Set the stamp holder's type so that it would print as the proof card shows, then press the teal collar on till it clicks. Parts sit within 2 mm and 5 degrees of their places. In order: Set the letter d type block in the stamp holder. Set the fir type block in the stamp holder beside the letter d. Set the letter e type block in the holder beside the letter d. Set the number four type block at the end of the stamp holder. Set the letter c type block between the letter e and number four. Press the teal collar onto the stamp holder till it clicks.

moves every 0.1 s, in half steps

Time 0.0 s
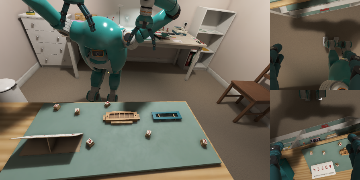C539 R432541409500600500599500488126t500425646i512574647m488574647e365510428 L512560420500600501401500512126t500575645i512426647m488426647e559520474

hold
R500502500 L500502500
Re498496500 Le502494500
Re494490499 Le504488500
Re492484499 Le506482499
R500504498e492480499 L500502498e508480499
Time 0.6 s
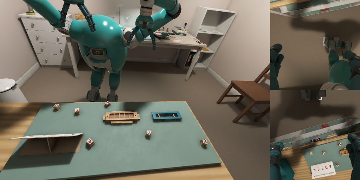C539 R432541409500600500599500488126t500425646i512574647m488574647e364508428 L512560420500600501401500512126t500575645i512426647m488426647e560518474

Re492476499 Le508474499
Re490474499 Le508470499
Re490470501 L500502500e508468497
Re492470503 Le510468497
Re494470503 Le509468495
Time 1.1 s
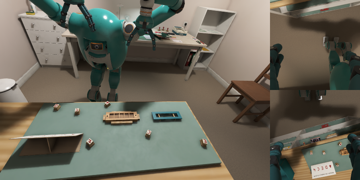C539 R432541409500600500599500488126t500425646i512574647m488574647e362500428 L512560420500600501401500512126t500575645i512426647m488426647e562510474

R500500500e493470505 Le509470495
Re495472506 L500500500e509474495
R500500500e497478506 L500498500e507480493
R500498500e497482506 Le507486495
Re500488504
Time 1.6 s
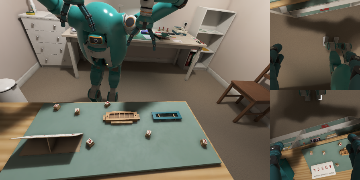C539 R432541409500600500599500488126t500425646i512574647m488574647e361493429 L512560420500600501401500512126t500575645i512426647m488426647e565504472

hold
hold
hold
hold
hold
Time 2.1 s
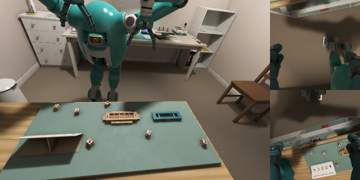C539 R432541409500600500599500488126t500425646i512574647m488574647e361493429 L512560420500600501401500512126t500575645i512426647m488426647e565503472

L500498500
B504503503
B512509508
B522516515
B531522521
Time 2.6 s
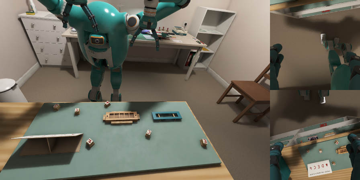C539 R438541402500600500600500491126t500425646i512574647m488574647e366492423 L518560416500600500400500509126t500575645i512426647m488426647e569503470

B538527525
B543531529
B546534532
B548536533
B548536533
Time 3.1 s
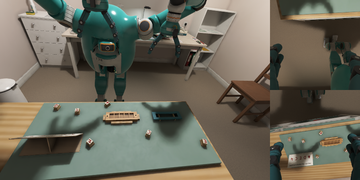C539 R466541376500600500600500503126t500425646i512574647m488574647e390492390 L544560399500600501400500497126t500575645i512426647m488426647e586503460

B546534531
B542531529
B536527525
B529521520
B521515515
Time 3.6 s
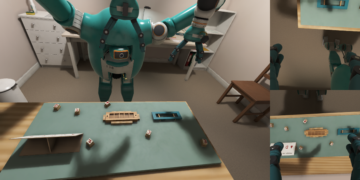C539 R490541359500600500599500512126t500425646i512574647m488574647e416492363 L565560388499600501401499488126t500575645i512426647m488426647e604503452

B512509509
hold
hold
hold
hold
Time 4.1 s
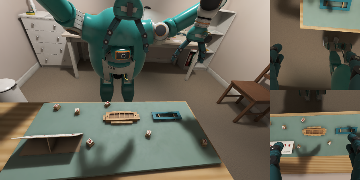C539 R493541357500600500599500513126t500425646i512574647m488574647e420492359 L568560388500600501401500487126t500575645i512426647m488426647e606503452

hold
hold
hold
hold
hold
E500501
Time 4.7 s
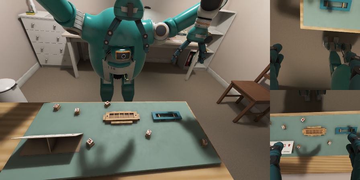C539 R493541357500600500599500513126t500425646i512574647m488574647e420492359 L568560387500600501401500487126t500575645i512426647m488426647e606503451

E491514
E475540
E458566
E452576
E460562
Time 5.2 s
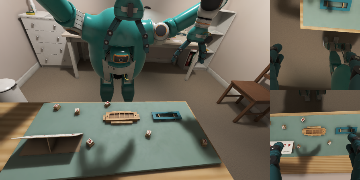C539 R493541357500600500599500513126t500425646i512574647m488574647e420492359 L568560387500600501401500487126t500575645i512426647m488426647e606503451

hold
hold
hold
hold
hold
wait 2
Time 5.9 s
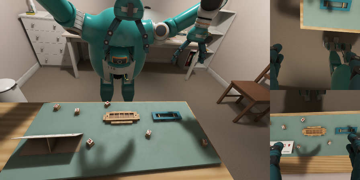C539 R493541357500600500599500513126t500425646i512574647m488574647e420492359 L568560387500600501401500487126t500575645i512426647m488426647e606503451

R492506499500504500500t500508500i500492500m500492500
R484512498500508500500t500512500i500488500m500488500
R470522496500516500500t500511500i500489500m500489500
R456534496500524500500t500508499i500490499m500490499
R440546494500530500500t500507500i500489500m500489500
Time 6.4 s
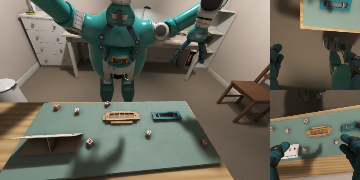C539 R486547356500600500600500499101t500439646i512558647m488558647e413494358 L568560387499600501401500487126t500575645i512426647m488426647e606503451

R428554492500536500500t500506500i500489500m500489500e426514506
R420562491500542500500t500506500i500488500m500488500
R416564492500544500500t500507500i500489500m500489500
R416566492500544500500t500508500i500489500m500489500
R417566491500542500500t500508500i500488500m500488500
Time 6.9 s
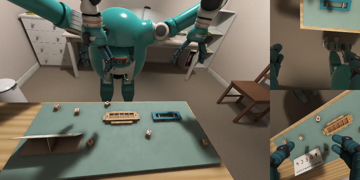C539 R464565354500600500592499460074t500450646i512541647m488541647e392500361 L568560387499600501401500487126t500575645i512426647m488426647e606503452

R417566491502542500500t500509500i500488500m500488500e424528526
R416566492502544500500t500509500i500494500m500494500
R416566492500544500500t500509500i500495500m500495500
R417566491500544502500t500511500i500496500m500496500
R417566491500544502500t500503499i500497499m500497499
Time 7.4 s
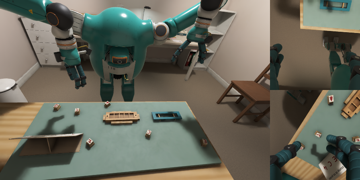C539 R443581352500600500571500429051t500463646i512531647m488531647e372510369 L568560387499600501401500486126t500575645i512426647m488426647e606503452

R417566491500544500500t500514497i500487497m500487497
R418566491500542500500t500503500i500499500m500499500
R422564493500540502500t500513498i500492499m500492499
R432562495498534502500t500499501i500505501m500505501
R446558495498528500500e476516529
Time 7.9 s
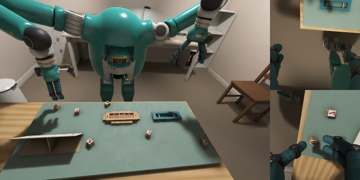C539 R420601350500600500537500407035t500473645i512525646m488525646e357519381 L568560387499600501401500487126t500575645i512426647m488426647e606503451

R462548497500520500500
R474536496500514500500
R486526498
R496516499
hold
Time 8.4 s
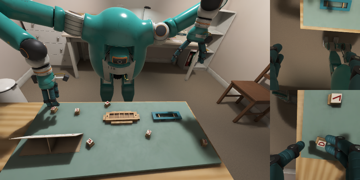C539 R415608349500600500529500404041t500470645i512529646m488529646e355521383 L568560387500600501401500487126t500575645i512426647m488426647e606503451

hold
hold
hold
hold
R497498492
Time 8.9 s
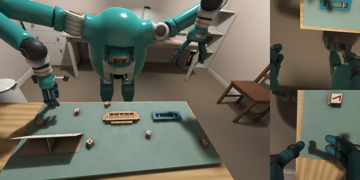C539 R415608349500600500529500404041t500470645i512529646m488529646e355521383 L568560387500600501401500487126t500575645i512426647m488426647e606503451

R494496483500498500500
R490494470500494500500
R486492456500490500500
R482490443500488500500
R480492437500488500500
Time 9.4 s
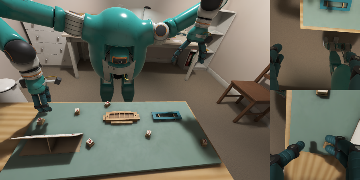C539 R412606338500600500536500407041t500470645i512529646m488529646e356521381 L568560387500600501401500487126t500575645i512426647m488426647e606503451

R480498441500488500500
R483504449500490500500
R487508462498492502500
R493510477
R497510490500498500500e507494493
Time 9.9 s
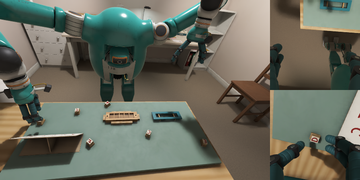C539 R408608327500600500543500410041t500470645i512529646m488529646e359522377 L568560387500600501401500487126t500575645i512426647m488426647e606503451

R499510496e505496495
hold
hold
hold
hold
R502508502
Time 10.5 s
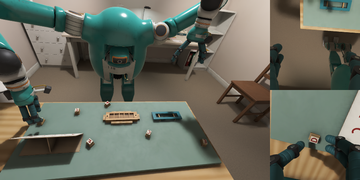C539 R408609327500600500543500410041t500470645i512529646m488529646e360522376 L568560387500600501401500487126t500575645i512426647m488426647e607503451

R503520505500502500500
R503530505
R501534504500502500500
R502528502
R500518502
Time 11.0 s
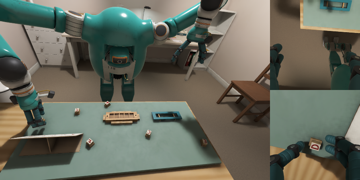C539 R409616328500600501542500409041t500470645i512529646m488529646e361524374 L568560387500600501401500487126t500575645i512426647m488426647e607503451

R500508500
hold
hold
Rt500509500i500504500m500491500
Rt500514500m500486500
hold
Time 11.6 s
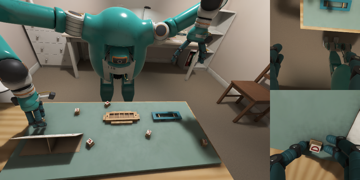C539 R409617328500600500542500409032t500477645i512531646m488522647e361525374 L568560387500600501401500487126t500575645i512426647m488426647e607503451

hold
Rm500497500
Rt500503500m500496500
Rt500504500m500494500
Rt500505499m500492499
Rt500506499m500491498
Rt500507497m500490496
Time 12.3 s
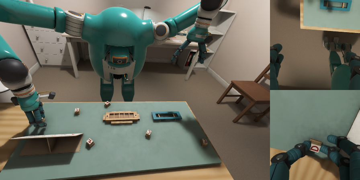C539 R409617328500600500542500409023t500484646i512532646m488516648e361525374 L568560387500600501401500487126t500575645i512426647m488426647e607503451

Rm500490495
hold
hold
R500492500
R502484500
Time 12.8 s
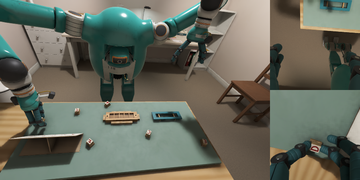C539 R409616328500600500542500409023t500484646i512532646m488516647e361525374 L568560387500600501401500487126t500575645i512426647m488426647e607503451

R514478502
R528474504
R546472506500498500500
R565472509e528486474
R585480514500498500500e544484460
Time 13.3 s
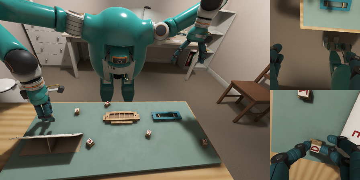C539 R421609330500600500542500409023t500484646i512532646m488516647e364522371 L568560387500600501401500487126t500575645i512426647m488426647e607503451

R597488515500498500500
R605492516500496500500
R607492515
R609494517500496500500e582492447
R609494517e587490451
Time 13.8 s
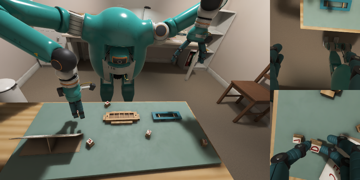C539 R450607334500600500545500411023t500484646i512532646m488516647e382520356 L568560387500600501401500487126t500575645i512426647m488426647e606503451

R609494517500498498500e589494458
R606496519500498498500
R607494517500496498500
R601496516
R587502514500498500500
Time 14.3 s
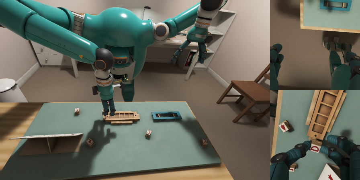C539 R478606339500600500547500412023t500484646i512532646m488516647e407520347 L568560387500600501401500487126t500575645i512426647m488426647e606503451

R571508512e570502489
R553512507500498500500
R536512505
R518512502
R504510501
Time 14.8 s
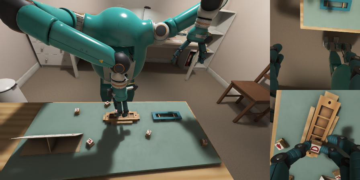C539 R489608340499600500548501412023t500484646i512532646m488516647e420522345 L568560387500600501401500487126t500575645i512426647m488426647e606503451

hold
R500502500
hold
hold
R500506500
R502510500500498500500
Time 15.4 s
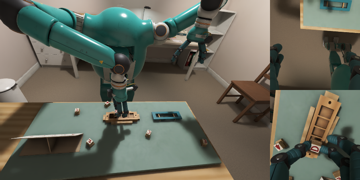C539 R489609340500600500548500412023t500484646i512532646m488516647e420523344 L568560387500600501401500487126t500575645i512426647m488426647e606503451

R502512500
R500510500
R500506500
hold
hold
hold
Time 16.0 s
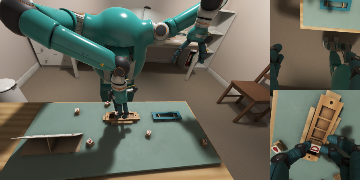C539 R489612340500600500549500413023t500484646i512532646m488516647e421524344 L568560387500600501401500487126t500575645i512426647m488426647e606503451

R500502500500502500500
R500506500
R500510500
R500508500
R500506500
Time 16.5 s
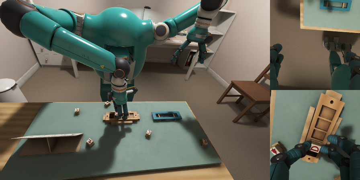C539 R489613340500600500548500412023t500484646i512532646m488516647e421525344 L568560387500600501401500487126t500575645i512426647m488426647e606503451

R500504500
hold
hold
R500500500500502500500t500500499m500499500
Rt500500499
Rt500499500i500501500m500501500
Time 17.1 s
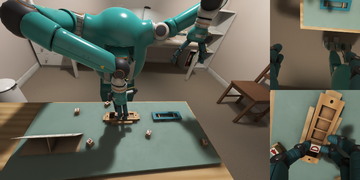C539 R489614340500600500548500412024t500483645i512532646m488516647e421525344 L568560387500600501401500487126t500575645i512426647m488426647e606503451

Rt500499500i500503500m500502499
R500492500t500497500i500504500m500503499
R500484502t500496500i500505500m500504500
R495476505500506500500t500488500i500507500m500511500
R490472513500514500500i500504500
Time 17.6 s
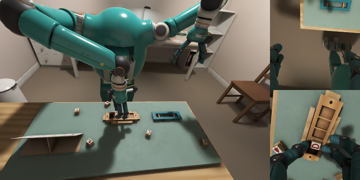C539 R489611340500600500547500412032t500479645i512537646m488520647e420524344 L568560387500600501401500487126t500575645i512426647m488426647e606503451

R480470526500528500500i500499500
R471470536500542500500i500496500e470464512
R461478545500556500500i500494500e468464514
R456488553500564500500i500493500e470470514
R459502551500560500500i500493500e472480510
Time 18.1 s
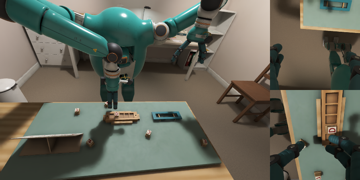C539 R480604351500600500505500400045t500470645i512534646m488529647e413515347 L568560387499600501401500487126t500575645i512426647m488426647e606503451

R466510544500552500500e479486507
R473516533502540500500e487496504
R483514520502526500500
R492516511502514500500
R497514504500504500500
